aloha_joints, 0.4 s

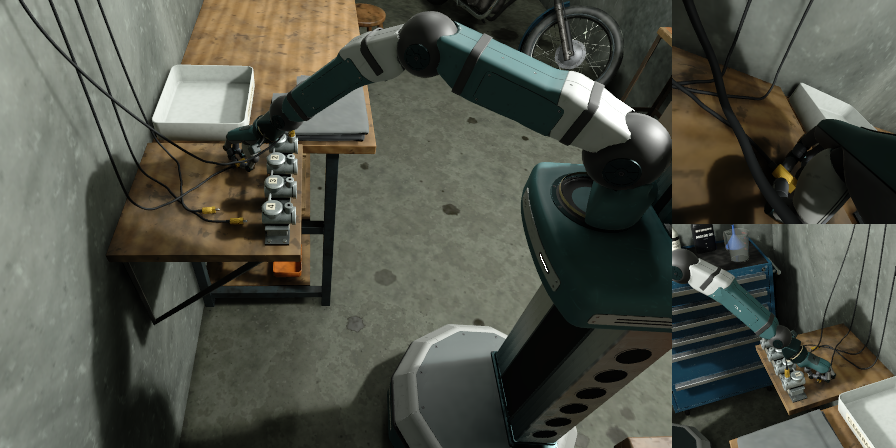R joints 26 71 65 2 13, 734 -308 -4, 15 8 -99, 80 -59 8, 2, tips 18 34 105, 19 58 107, 6 43 69. Torso joints 700. Base. Camera 492 563 771, -1 -67 -74, -100 -4 4
[0.459, 1.238, 1.135, 0.034, 0.225, 0.02, 0.018, 0.034, 0.105, 0.019, 0.058, 0.107, 0.006, 0.043, 0.069, 0.700, 0.000, 0.000, 0.000]

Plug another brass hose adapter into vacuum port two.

[0.447, 1.250, 1.101, 0.052, -0.030, 0.00, 0.018, 0.035, 0.105, 0.019, 0.056, 0.106, 0.006, 0.043, 0.065, 0.700, 0.000, 0.000, 0.000]
